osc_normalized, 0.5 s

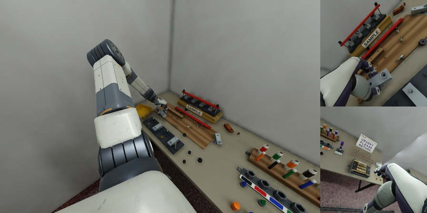R 340 -497 433, 0 0 -100, 100 0 0, 96, tips 15 -12 123, 21 106 124, 4 106 125, -13 107 122, -28 104 102. L 349 662 89, 0 0 -100, -100 -10 0, 24, tips 15 -26 124, 24 -66 126, 7 -66 125, -10 -42 56, -22 -42 51. Base. Head 67 36. Camera 85 80 610, 32 74 -59, 92 -40 0

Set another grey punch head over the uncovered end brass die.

[0.000, 0.000, 0.000, 0.000, 0.000, 0.000, -1.00, 0.000, 0.000, 0.000, 0.000, 0.000, 0.000, 0.000, 0.000, 0.000, 0.000, 0.000, 0.000, 0.000, 0.000, 0.000, -0.108, 0.003, 0.004, -0.007, 0.003, -0.570, 0.80, 0.000, 0.000, 0.000, 0.000, 0.000, 0.000, 0.000, 0.000, 0.000, 0.000, 0.000, 0.000, 0.000, 0.000, 0.000, 0.000, 0.000, 0.000, 0.000, 0.000]
